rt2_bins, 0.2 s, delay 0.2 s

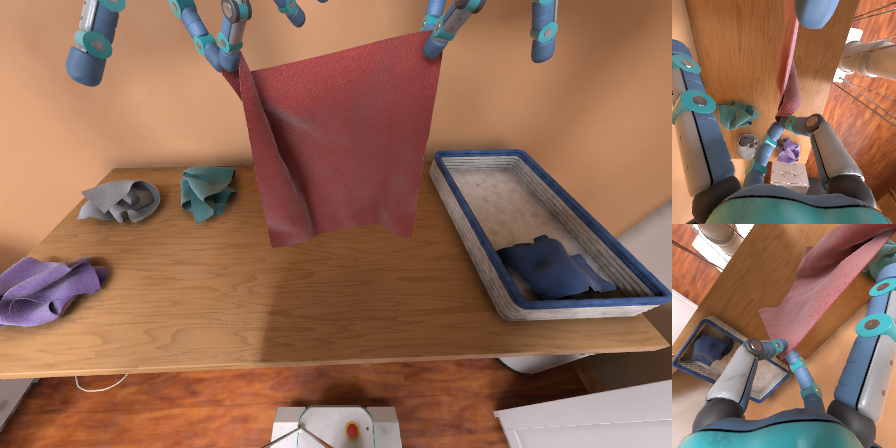R 409 -83 305, 1 21 -98, 100 1 1, 0, tips 0 -3 121, 98 0 107, 0 7 122, -98 0 107. L 405 97 295, 0 -5 -100, -59 -81 4, 0, tips 0 3 121, 98 0 107, 0 -10 123, -99 0 106. Base. Head 0 48. Camera 155 0 354, 67 0 -74, 0 -100 0

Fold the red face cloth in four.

0 128 132 141 126 128 128 255 128 128 128 128 128 128 128 128 128 128 128 128 128 129 126 117 128 124 255 128 128 128 128 128 128 128 128 128 128 128 128 128 128 128 128 128
